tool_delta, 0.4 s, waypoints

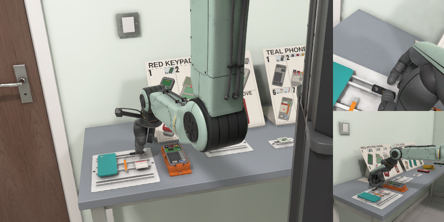R -128 533 1004, -21 98 -2, -9 0 100, 4, tips 22 39 129, 24 73 131, 8 52 90, -13 49 80. Base. Camera 1350, -2 37 93, 100 6 0

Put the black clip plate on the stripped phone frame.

R498500513500500500501t500500500i500500500m500500500r500500499 B500500500
